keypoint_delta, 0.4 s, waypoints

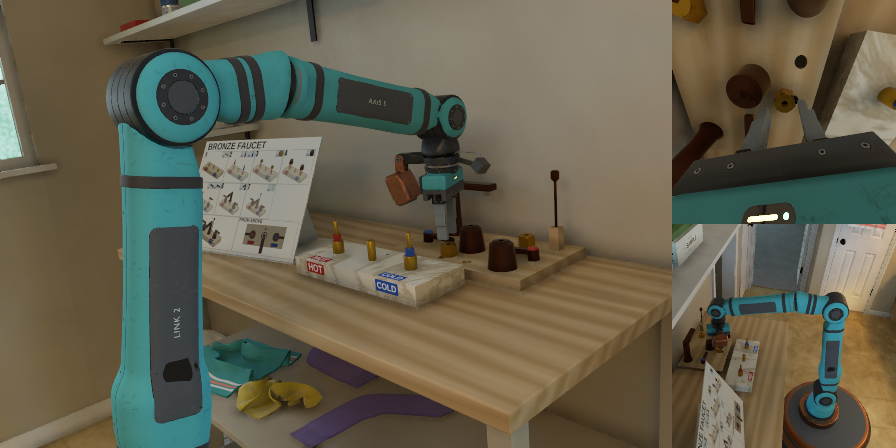R 188 311 1132, 0 100 0, -49 0 -87, 39. Base. Camera 382, -3 23 97, 99 11 0

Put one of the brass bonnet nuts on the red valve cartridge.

R501529499500499500500499500 B500500500
